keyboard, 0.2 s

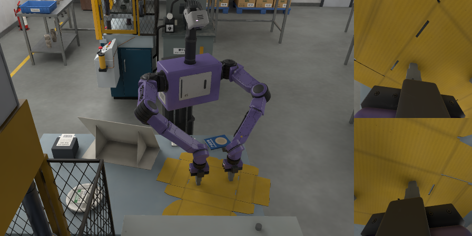R 129 1212 1173, 0 100 0, -98 0 -19, 0. L 306 1212 1206, 0 100 0, -98 0 -19, 0. Base. Camera 2047, 1 56 83, 100 -1 0

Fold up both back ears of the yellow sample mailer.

R> d5 s6 q6 L> w10 q6
